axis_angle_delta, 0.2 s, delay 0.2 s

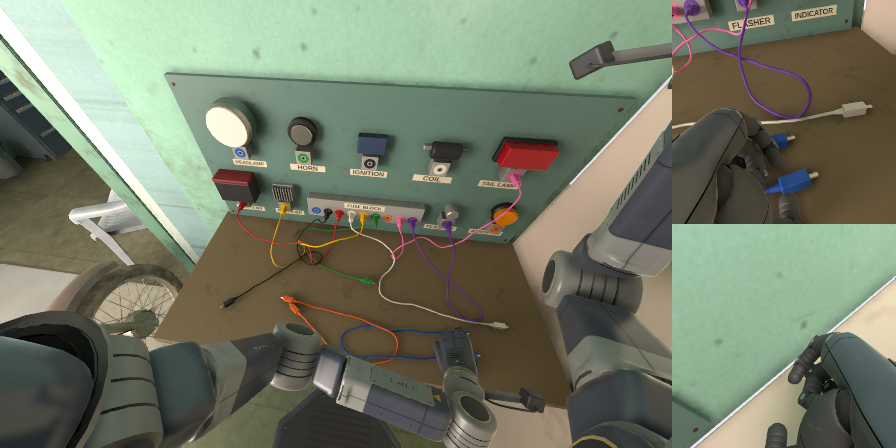R 544 -387 566, 58 -58 -57, 63 -13 77, 25, tips 17 20 106, 16 75 107, 6 44 74, -10 40 66, -21 39 59. L 294 -282 5, 17 -48 -86, -98 -18 -9, 14, tips 17 -25 106, 17 -65 108, 6 -43 74, -10 -40 66, -22 -39 60. Base. Camera 110 8 654, 64 10 -76, 15 -99 0

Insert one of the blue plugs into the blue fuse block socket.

right position: 0.0 0.1 0.0; rotation: -0.96 -0.20 0.21 0.1; gripper: 2.5; thumb: 0.0 -0.1 0.0; index: 0.0 0.1 0.0; middle: 0.0 0.0 0.1; ring: 0.0 0.0 -0.1; little: 0.0 0.0 -0.1
left position: 0.0 -0.1 -0.7; rotation: 0.07 -0.97 0.23 0.1; gripper: 0.5; thumb: 0.1 -0.6 0.0; index: 0.1 0.8 0.0; middle: 0.0 0.0 -0.1; ring: 0.0 0.0 -0.1; little: 0.0 0.0 0.0
base: 0.0 0.0 0.0
